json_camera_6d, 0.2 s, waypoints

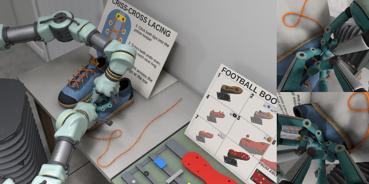R -172 66 1245, 11 -13 98, -66 73 18, 7, tips 0 24 113, 4 0 144, -6 -1 144. L -162 52 1250, -48 71 52, -53 23 -81, 22, tips 0 -28 102, 12 -7 146, -12 -7 147. Base. Camera 1000, 0 -72 -70
{"right": {"position": [-0.172, 0.066, 1.245], "rotation": [0.740, 0.673, 0.006, -0.663, 0.728, 0.177], "gripper": 0.007, "thumb": [0.000, 0.024, 0.113], "index": [0.004, 0.000, 0.144], "middle": [-0.006, -0.001, 0.144]}, "left": {"position": [-0.162, 0.052, 1.250], "rotation": [0.700, 0.662, -0.268, -0.533, 0.235, -0.813], "gripper": 0.022, "thumb": [0.000, -0.028, 0.102], "index": [0.012, -0.007, 0.146], "middle": [-0.012, -0.007, 0.147]}, "base": [0.000, 0.000, 0.000]}

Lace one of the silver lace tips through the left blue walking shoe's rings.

{"right": {"position": [-0.172, 0.066, 1.245], "rotation": [0.740, 0.672, 0.006, -0.662, 0.728, 0.178], "gripper": 0.016, "thumb": [0.000, 0.024, 0.114], "index": [-0.012, -0.004, 0.134], "middle": [0.011, -0.003, 0.134]}, "left": {"position": [-0.161, 0.051, 1.250], "rotation": [0.701, 0.661, -0.268, -0.533, 0.235, -0.813], "gripper": 0.022, "thumb": [0.000, -0.029, 0.102], "index": [0.012, -0.007, 0.146], "middle": [-0.013, -0.007, 0.147]}, "base": [0.000, 0.000, -0.001]}
